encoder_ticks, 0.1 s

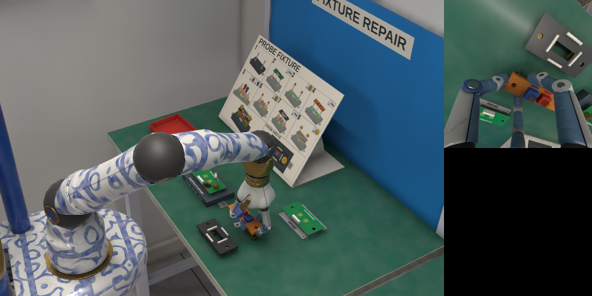R joints 58 47 67 107 -49 62 -69, 492 -69 46, -1 1 -100, -15 99 1, 37, tips 0 -26 146, 24 13 146, -23 13 146. Torso joints 498. Base. Camera -8 -1093 1131, 30 75 -60, 93 -37 0
2703,2579,2814,3270,1495,2753,1265,37,0,-26,146,24,13,146,-23,13,146,498,0,0,2048

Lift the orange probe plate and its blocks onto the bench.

2690,2593,2787,3281,1472,2725,1279,22,0,-17,143,12,7,142,-11,7,141,498,0,0,2048
